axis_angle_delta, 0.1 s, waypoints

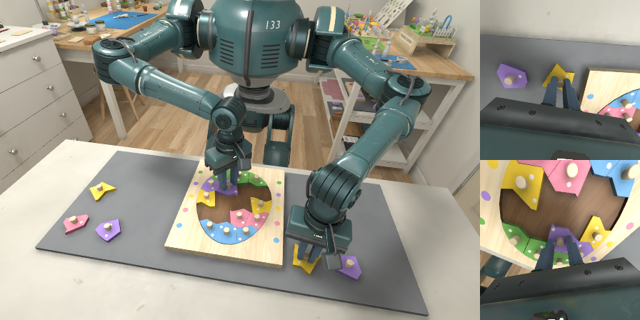R 423 10 46, 0 0 -100, 75 -66 0, 24. L 582 217 34, 0 -1 -100, -12 -99 1, 13. Base. Camera 885 113 529, -75 -12 -65, -19 98 4

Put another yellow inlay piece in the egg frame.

right position: 0.0 0.0 1.0; rotation: -0.23 0.47 -0.85 0.3
left position: 0.0 0.0 1.5; rotation: 0.28 -0.06 0.96 0.4; gripper: 0.0
base: 0.0 0.0 0.0
